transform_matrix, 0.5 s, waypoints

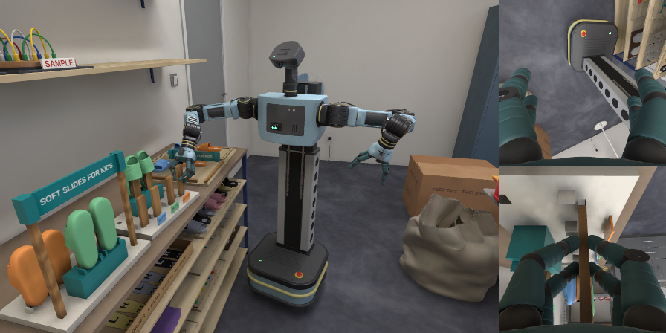R 570 -276 97, 60 13 -79, -20 98 1, 3, tips 19 -9 130, 19 11 130, -19 10 131, -19 -9 130. L 242 413 137, -13 -37 -92, 6 -93 36, 112, tips 19 66 131, 19 -66 131, -19 -66 131, -19 66 131. Base. Camera 1410 537 594, -81 -46 -37, -49 87 -2
right matrix: -0.772 -0.202 0.603 0.570 -0.152 0.979 0.134 -0.276 -0.618 0.011 -0.786 0.097; gripper: 0.003; thumb: 0.019 -0.009 0.130; index: 0.019 0.011 0.130; middle: -0.019 0.010 0.131; ring: -0.019 -0.009 0.130
left matrix: 0.989 0.065 -0.135 0.242 0.011 -0.930 -0.367 0.413 -0.149 0.361 -0.921 0.137; gripper: 0.112; thumb: 0.019 0.066 0.131; index: 0.019 -0.066 0.131; middle: -0.019 -0.066 0.131; ring: -0.019 0.066 0.131
base: 0.000 0.000 0.000

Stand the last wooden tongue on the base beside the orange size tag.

right matrix: -0.770 -0.214 0.601 0.571 -0.154 0.977 0.150 -0.277 -0.619 0.023 -0.785 0.083; gripper: 0.000; thumb: 0.019 0.017 0.113; index: 0.019 -0.028 0.101; middle: -0.019 -0.029 0.100; ring: -0.019 0.029 0.101
left matrix: 0.989 0.065 -0.135 0.243 0.011 -0.931 -0.365 0.413 -0.149 0.360 -0.921 0.137
